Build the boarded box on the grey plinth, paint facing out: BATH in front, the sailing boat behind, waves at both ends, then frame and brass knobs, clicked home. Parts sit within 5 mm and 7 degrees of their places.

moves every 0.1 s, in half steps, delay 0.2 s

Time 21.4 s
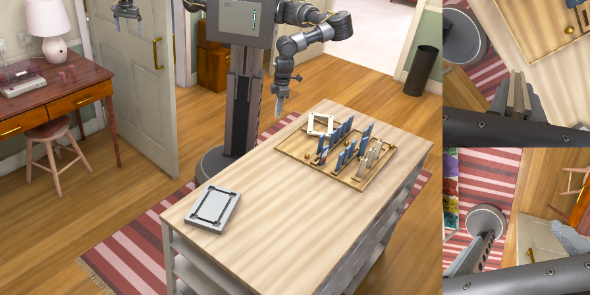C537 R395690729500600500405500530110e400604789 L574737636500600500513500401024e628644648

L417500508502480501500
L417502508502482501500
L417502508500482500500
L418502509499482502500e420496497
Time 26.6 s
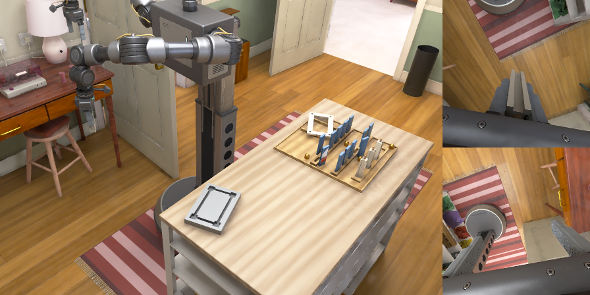C537 R335689715500600500431500572110e368604765 L375736597500600499517499401024e431649582

B513500550
R503500495 B515500558
B517501564
B519501570
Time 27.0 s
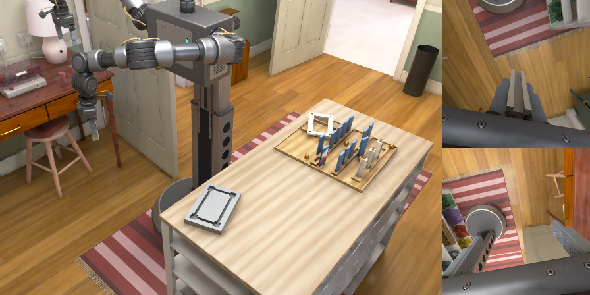C537 R328690693500600500423500564110e356605747 L382737581500600500529500404024e440649573

L502502496 B519501575
R500502496 L502504496 B520501579
B522501583
B522502583
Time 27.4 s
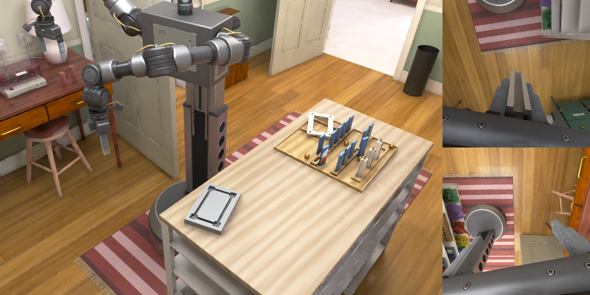C537 R324690656500600500412500547110e340604714 L399736557500600500548500412024e458649560

B522502585
B521502583
B521502580
B520502577
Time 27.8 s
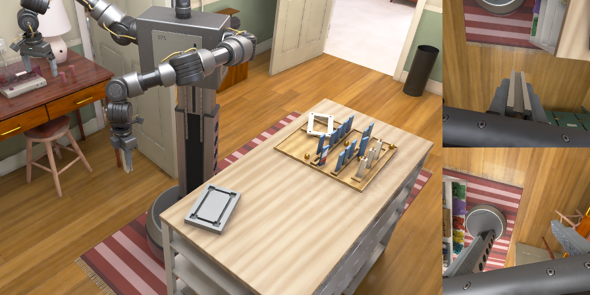C537 R329690610500600500403500524110e331604671 L427737532500600500568500426024e483649550

B519502572
B518501566
B516501558
B514501553
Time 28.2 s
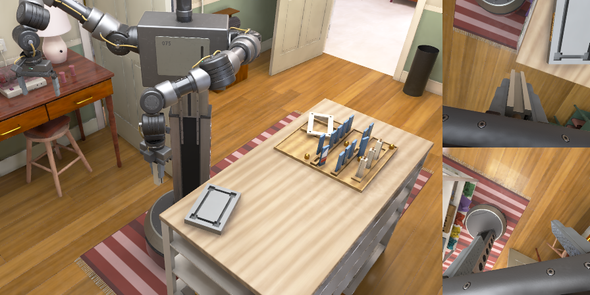C537 R342690574500600500400500504110e332604629 L454737518500600500581500442024e508649547

R498502504 L498500504 B512501545
B510501534
R497502505 L496500503 B507501526
B504501517
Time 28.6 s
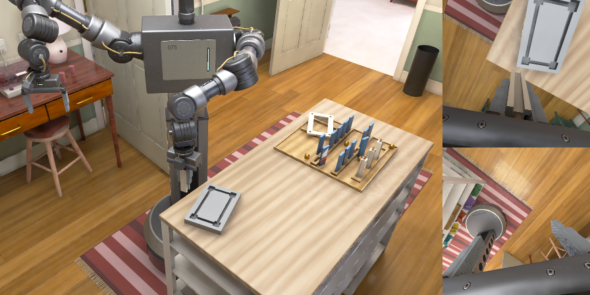C537 R361690544500600500401500485110e338604600 L480737510500600500591500458024e525649548

R496502507 L496500503 B502500507
hold
hold
hold
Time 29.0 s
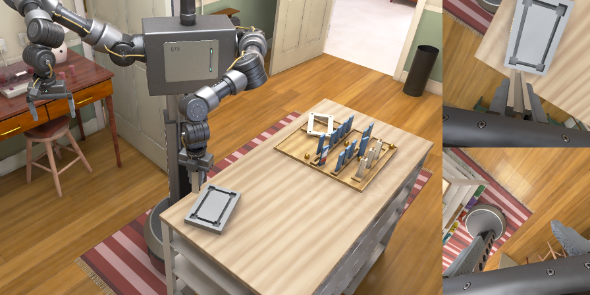C537 R367690536500600500402500479110e341604591 L488737508500600500593500463024e531649549

R501502498 L501502498
hold
hold
hold
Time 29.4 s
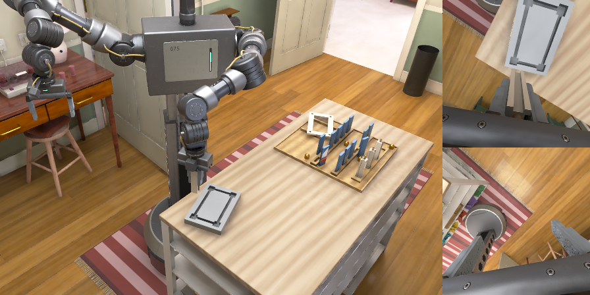C537 R366690536500600500402500479110e341605591 L488736509500600500593500463024e530649549

L495520502
L489538499
L489550499500502500500
L492552498
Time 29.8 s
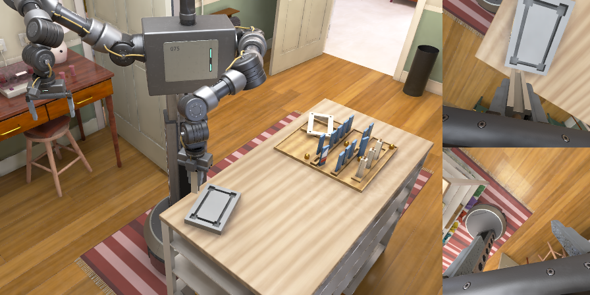C537 R366690536500600500402500479110e341605591 L487737508500600500593500463024e530649549

L496564500500502500500
L498576499
L499582502
L500580500
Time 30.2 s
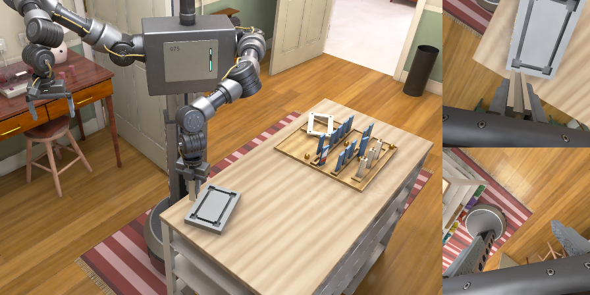C537 R366690536500600500402500479110e341605591 L486746508500600500593500462024e527657549

L500568500
L500550500
L500530500
hold
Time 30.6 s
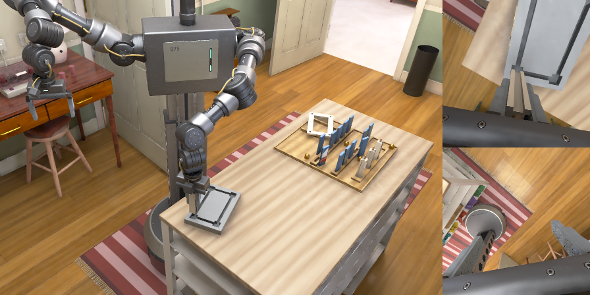C537 R366690536500600500402500479110e341605591 L486763508500600500593500462024e524669549

hold
hold
L500506500
L500514500
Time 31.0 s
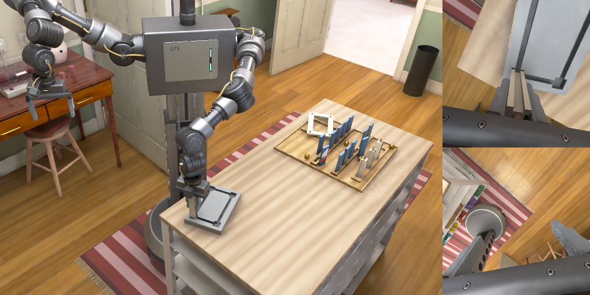C537 R366690536500600500402500479110e341605591 L485767508500600500593500462024e523671550

L500516500
L503514499
L503514499
L500516500
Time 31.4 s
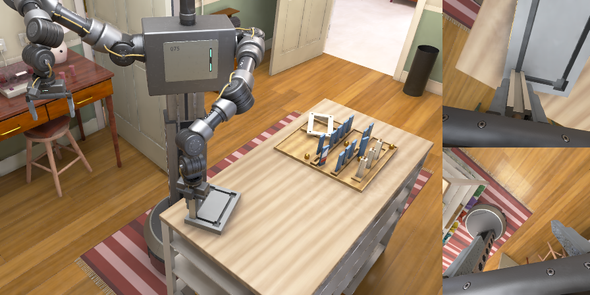C537 R366690536500600500402500479110e341605591 L485769508500600500593500462024e522673550

hold
hold
L502508501
hold
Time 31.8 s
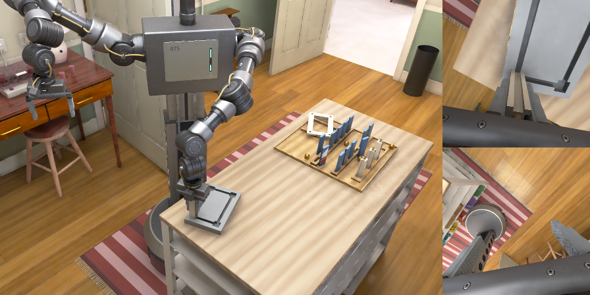C537 R366689536500600500402500479110e341605591 L485770508500600500593500462024e521674550

hold
L500514500
L500522500
L500528500
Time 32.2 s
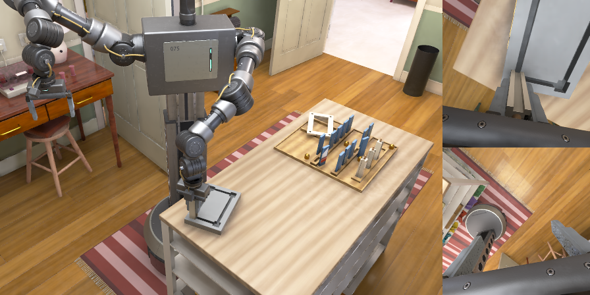C537 R366690536500600500402500479110e341605591 L486771508500600500593500462024e522674550

L500530500
L500532500
L500534500498500499500
L500536500
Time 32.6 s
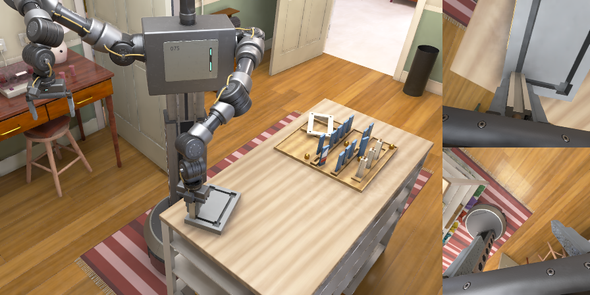C537 R366689537500600500402500479110e341605591 L485773508500600500593500462024e520676551

hold
hold
L501540498
L501544498
hold
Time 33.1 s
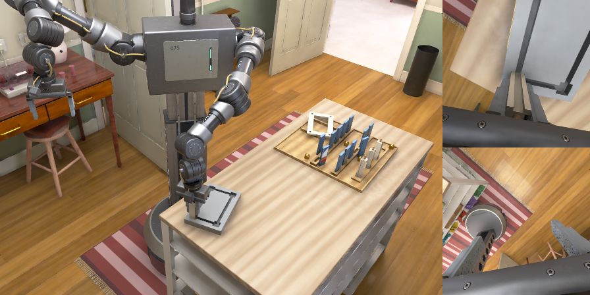C537 R366689537500600500402500479110e341605591 L485773508500600500593500462024e519677551

hold
hold
L500534500
L500522500
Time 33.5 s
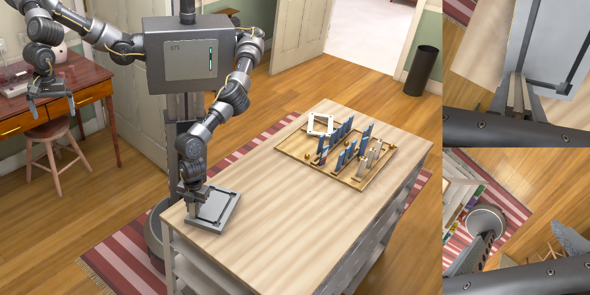C537 R366689537500600500402500479110e341605591 L485773508500600500593500462024e519677551

L500514500
L500508500
L500504500
L501502498500502500527
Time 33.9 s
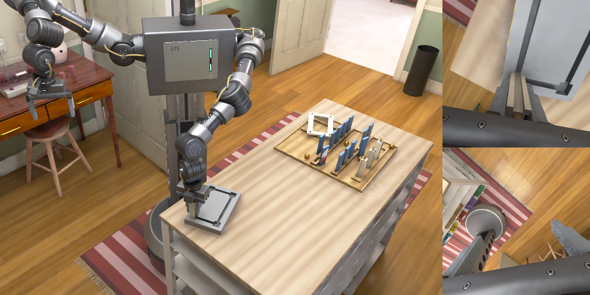C537 R366690536500600500402500479110e341605591 L485773508500600500593500462024e520677551

hold
hold
L500502500
hold
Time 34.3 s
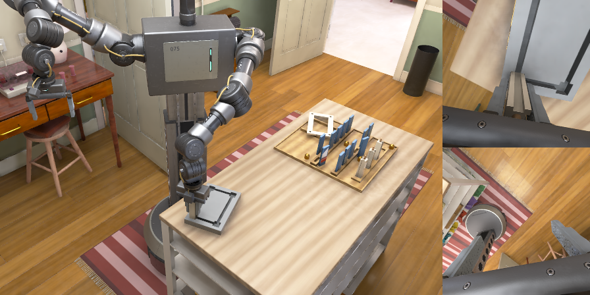C537 R366689536500600500402500479110e341605591 L486773508500600500592500462035e520677551

hold
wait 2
L502500501
L502482501
L500458500
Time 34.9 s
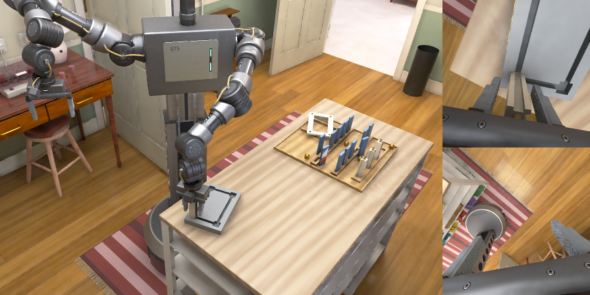C537 R366689536500600500402500479110e341604591 L485773508500600500592500462051e520676551

L500426500
L504406502
L520402510
L542418519
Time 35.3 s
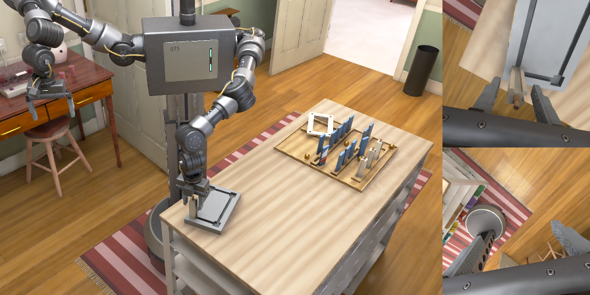C537 R366690536500600500402500479110e341605591 L486762508500600499592500462051e523670549

L571440533e597440496
L592462544e614440503
L606484551502502501500e623456510
L611496556e624474517
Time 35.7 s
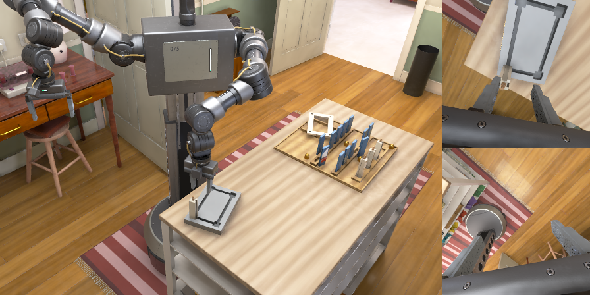C537 R366690536500600500402500479110e341605591 L495746512500600499592499461051e537657548

L611504556502504501500e620484524
L609506555500506500500
L608506552501506498500
L608506552501506498500
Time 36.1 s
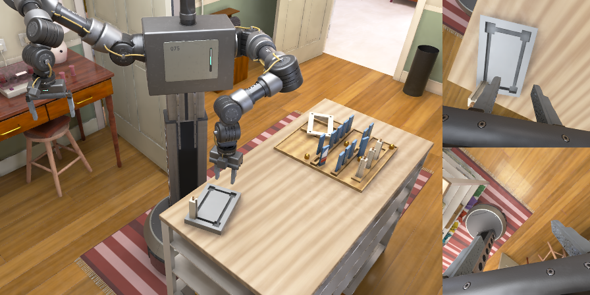C537 R366690536500600500402500479110e341604591 L517745523500600499591500459051e562651551

L610506553503506499500
L609506555502506501500e597490555
L609506555502506501500
L608506552500506500500
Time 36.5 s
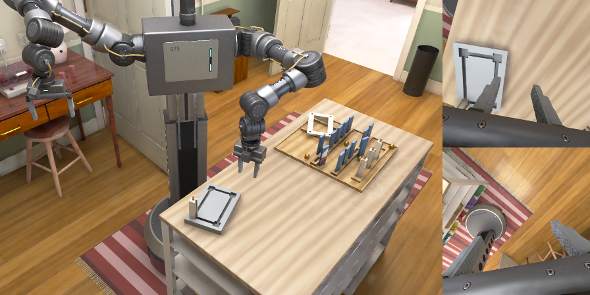C537 R366690536500600500402500479110e341605591 L539745533500600499590500456051e583650559

L608504552500506500500
L610506553501506498500
L607506554
L607506554500504500500
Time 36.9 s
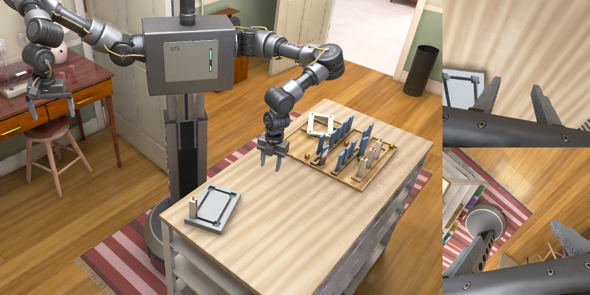C537 R366690536500600500402500479110e341605591 L561746544500600499588500452051e603649573

L608504552500506500500
L608504552500506500500
L608506552501506498500
L608506552501506498500
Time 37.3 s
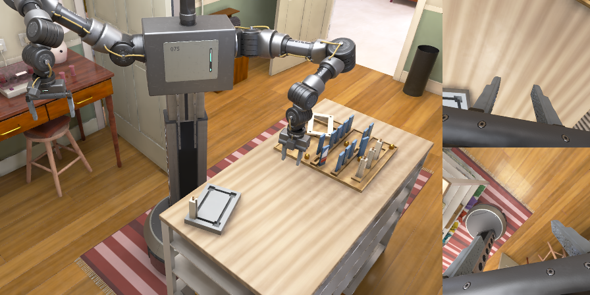C537 R366690536500600500402500479110e341605591 L582747554500600499586500448051e619651591

L608504552500506500500e540506600
L610504553500506500500e533506596
L607506554501506498500e527508591
L607506554501506498500e521512585
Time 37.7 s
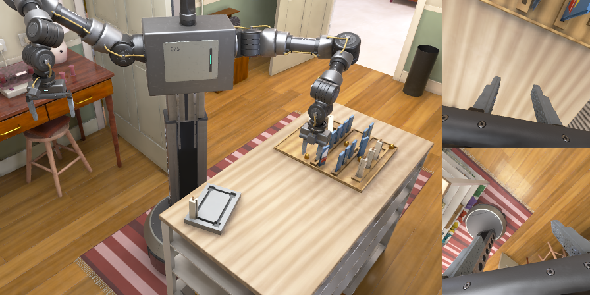C537 R366690536500600500402500479110e341605591 L604747565500600500584500445051e629653611

L608506552500506500500
L608504552500506500500
L608506552501506498500
L608506552501506498500
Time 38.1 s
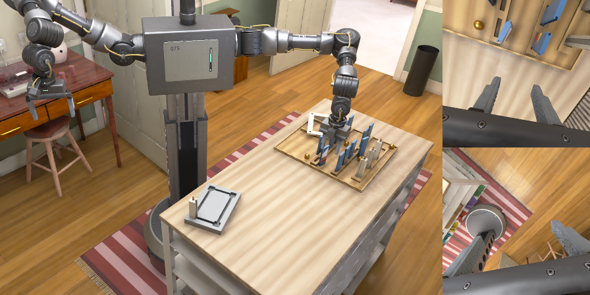C537 R366690536500600500402500479110e341604591 L626748575499600500581500442051e633656629

L608504552501506498500
L608504552
L609504550501504498500
L609506550501506498500
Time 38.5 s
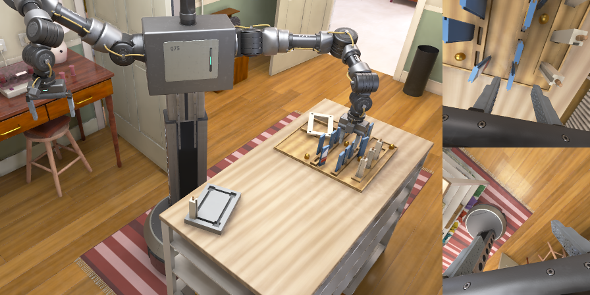C537 R366690536500600500402500479110e341604591 L648748586499600500579501438051e634659640

L608506552501506498500
L608504552499504497500
L607504549499504497500
L600506546
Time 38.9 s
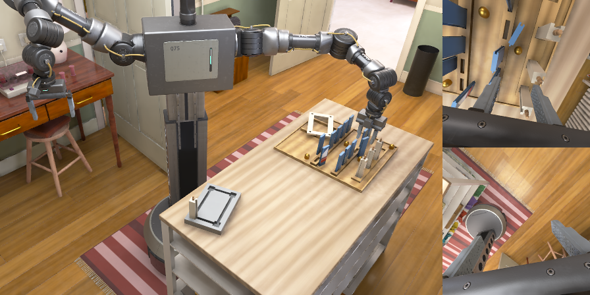C537 R366690536500600500402500479110e341604591 L669749597499600500577501436051e635660642

L579504534
L555502520
L529502509
hold
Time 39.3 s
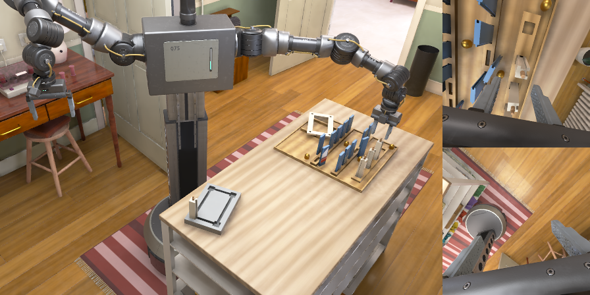C537 R366689536500600500402500479110e341604591 L687750606500600500576500435051e634662633

hold
hold
L501522498
L501544498
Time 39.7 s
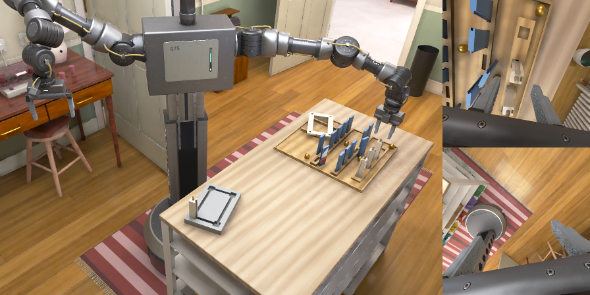C537 R366690536500600500402500479110e341604591 L689750606500600500576500435051e633663628

L501562498
L501568498
L501572498
L500572500
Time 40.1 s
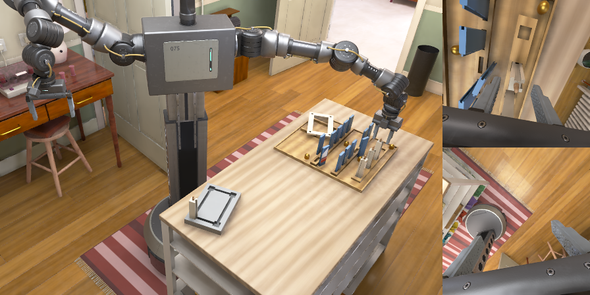C537 R366690536500600500402500479110e341604591 L690757606500600500576500435051e633667626

L500564500
L500550500
L500528500500500500500
L500512500
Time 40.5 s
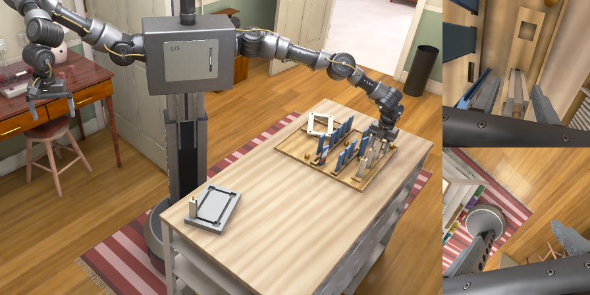C537 R366689536500600500402500479110e341604591 L690771606500600500576500435051e631677622

hold
L500502500500500500460
L500500500500500500460
L500502500500500500460
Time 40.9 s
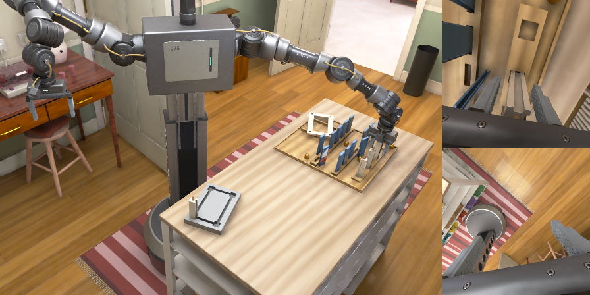C537 R366690536500600500402500479110e341604591 L689774606500600500576500435051e630680621

L500502500500500500460
hold
hold
hold
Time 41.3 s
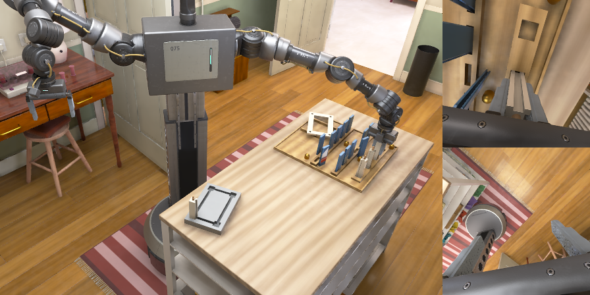C537 R366690536500600500402500479110e341604591 L689774606500600500576500435024e630680621

hold
L502482501
L500456500
L492424498
L478404495
L455400488
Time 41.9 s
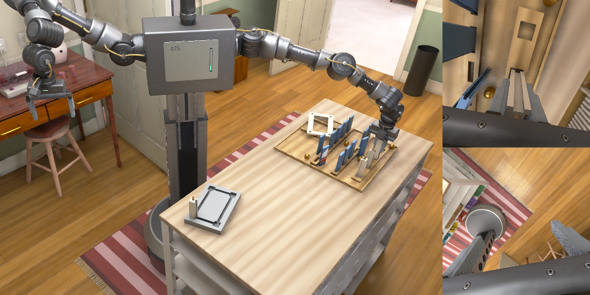C537 R367690536500600500402500479110e341604591 L690770606500600500576500435024e631677622

L433408481
L413426473499504502500
L403444470499506502500
L407466472502510501500
